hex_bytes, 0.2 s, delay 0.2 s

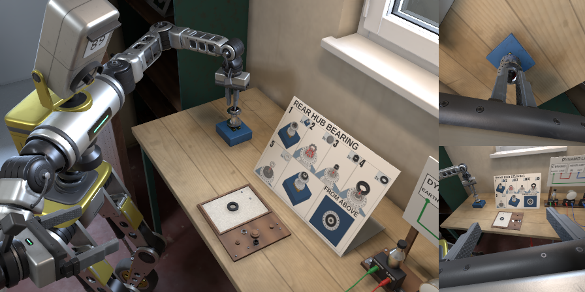R -222 578 452, 69 26 67, 71 -10 -70, 110. L 45 848 1228, 2 100 0, -91 2 41, 15. Base. Camera 1019, 0 65 76, 100 0 0

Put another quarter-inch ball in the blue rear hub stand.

800800800800800800000A0C6DF8638B57DF7C8DDD800800800
